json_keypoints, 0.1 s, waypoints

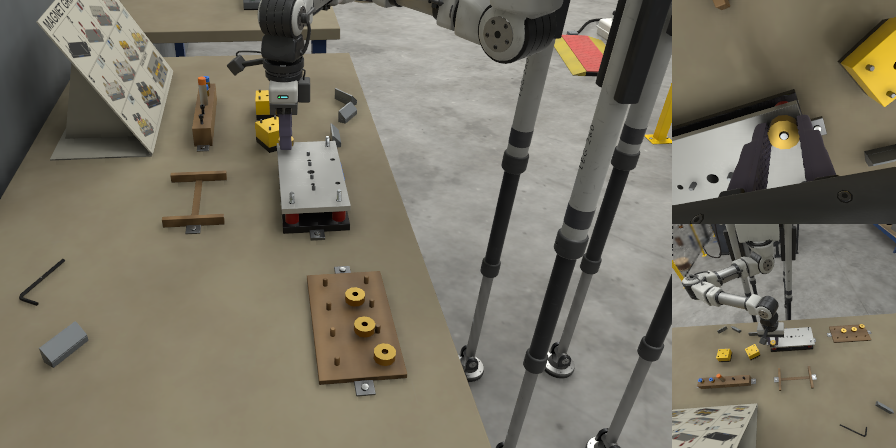R 655 37 68, 0 0 -100, -8 -100 0, 25. Base. Camera 688 1062 608, -10 -81 -58, -99 11 2
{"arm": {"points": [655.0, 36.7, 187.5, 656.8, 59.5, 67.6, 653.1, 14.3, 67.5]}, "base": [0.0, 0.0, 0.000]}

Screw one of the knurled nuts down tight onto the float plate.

{"arm": {"points": [654.7, 36.3, 186.9, 658.4, 45.9, 66.9, 650.9, 27.2, 66.9]}, "base": [0.5, 0.2, 0.000]}
